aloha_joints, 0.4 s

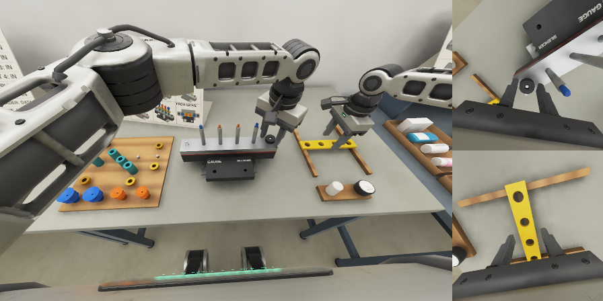R joints 100 66 -115 92 94 -73 -65, 447 -387 38, 0 0 -100, 100 0 0, 54. L joints 93 -16 -96 62 96 -85 -150, 414 -152 95, 0 0 -100, 74 68 0, 38. Torso joints 388. Base. Head -3 52. Camera 115 -4 426, 61 -3 -79, -5 -100 0
[1.620, -0.271, -1.674, 1.081, 1.669, -1.492, -2.625, 0.35, 1.740, 1.149, -2.015, 1.610, 1.632, -1.275, -1.134, 0.49, 0.388, 0.000, 0.000, 0.000, -0.053, 0.909]

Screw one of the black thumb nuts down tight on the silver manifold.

[1.618, -0.269, -1.671, 1.086, 1.667, -1.493, -2.419, 0.35, 1.740, 1.149, -2.015, 1.610, 1.632, -1.276, -1.134, 0.49, 0.388, 0.000, 0.000, 0.000, -0.053, 0.908]
